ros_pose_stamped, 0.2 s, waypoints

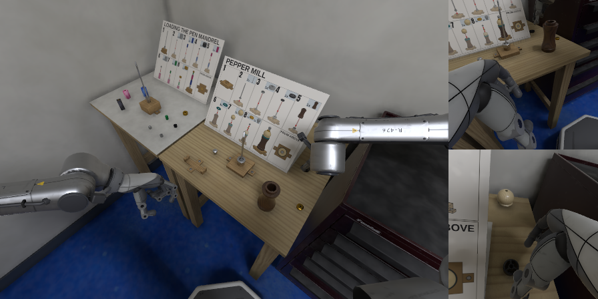R 519 -366 51, 33 11 -94, 34 -94 0, 28, tips 15 20 122, 16 81 124, 6 47 80, -11 44 71. L 400 144 63, -39 -28 -88, -59 81 0, 27, tips 15 -21 122, 17 -81 123, 7 -47 80, -11 -43 71. Base. Camera 132 -9 625, 64 -7 -76, -11 -99 0
right_pose: {position: {x: 0.5188, y: -0.3661, z: 0.0514}, orientation: {x: -0.970, y: -0.168, z: -0.172, w: 0.029}}
right_gripper: {position: 0.0282}
right_thumb: {thumb_x: 0.0146, thumb_y: 0.0199, thumb_z: 0.1224}
right_index: {index_x: 0.0164, index_y: 0.0812, index_z: 0.1239}
right_middle: {middle_x: 0.0065, middle_y: 0.0474, middle_z: 0.0798}
right_ring: {ring_x: -0.0109, ring_y: 0.0437, ring_z: 0.0708}
left_pose: {position: {x: 0.4002, y: 0.1438, z: 0.0630}, orientation: {x: 0.298, y: -0.922, z: 0.077, w: 0.236}}
left_gripper: {position: 0.0270}
left_thumb: {thumb_x: 0.0148, thumb_y: -0.0207, thumb_z: 0.1222}
left_index: {index_x: 0.0165, index_y: -0.0811, index_z: 0.1232}
left_middle: {middle_x: 0.0069, middle_y: -0.0468, middle_z: 0.0801}
left_ring: {ring_x: -0.0109, ring_y: -0.0435, ring_z: 0.0713}
base: {forward: 0.0000, left: 0.0000, turn_left: 0.000}

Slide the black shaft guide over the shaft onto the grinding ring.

right_pose: {position: {x: 0.5177, y: -0.3661, z: 0.0423}, orientation: {x: -0.970, y: -0.168, z: -0.173, w: 0.028}}
right_gripper: {position: 0.0280}
right_thumb: {thumb_x: 0.0143, thumb_y: 0.0202, thumb_z: 0.1232}
right_index: {index_x: 0.0160, index_y: 0.0812, index_z: 0.1239}
right_middle: {middle_x: 0.0070, middle_y: 0.0473, middle_z: 0.0807}
left_pose: {position: {x: 0.4001, y: 0.1441, z: 0.0629}, orientation: {x: 0.298, y: -0.922, z: 0.077, w: 0.237}}
left_gripper: {position: 0.0275}
left_thumb: {thumb_x: 0.0148, thumb_y: -0.0200, thumb_z: 0.1222}
left_index: {index_x: 0.0164, index_y: -0.0816, index_z: 0.1235}
left_middle: {middle_x: 0.0069, middle_y: -0.0468, middle_z: 0.0802}
left_ring: {ring_x: -0.0109, ring_y: -0.0434, ring_z: 0.0712}
base: {forward: -0.0001, left: -0.0001, turn_left: 0.000}
